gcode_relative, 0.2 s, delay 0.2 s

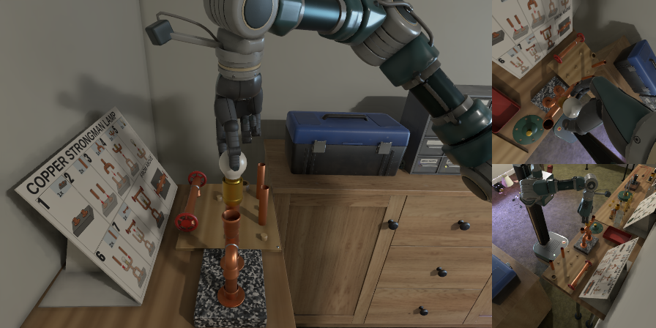R 563 -161 1112, -6 43 -90, 4 -90 -43, 53, tips 15 13 125, 24 81 125, 6 80 125, -10 40 61, -22 40 55. Base. Camera 592 259 1327, -11 -88 -46, -99 11 3

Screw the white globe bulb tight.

G91 G1 X0.8 Y1.0 Z0.2 A-0.1 B-0.3 C24.4 S53.4
M100 (ring) 0.0 -0.4 1.0
M100 (little) -0.1 0.0 1.4
